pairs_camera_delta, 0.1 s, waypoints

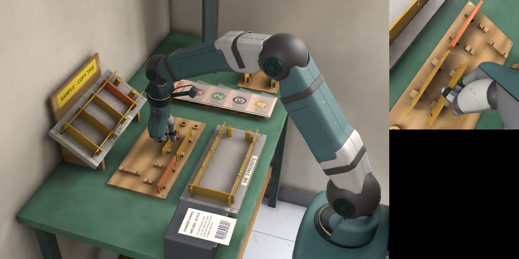R -73 10 1407, 24 26 93, -43 89 -14, 0, tips 37 59 114, 21 48 122, 5 40 110. Camera 926, 0 -78 -63

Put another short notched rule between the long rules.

position x=+1 y=-14 z=-13 rotation rx=+0.0 ry=+0.4 rz=+0.5 thumb thumb_x=-6 thumb_y=-1 thumb_z=+1 index index_x=+0 index_y=+1 index_z=+0 middle middle_x=+0 middle_y=+1 middle_z=+0
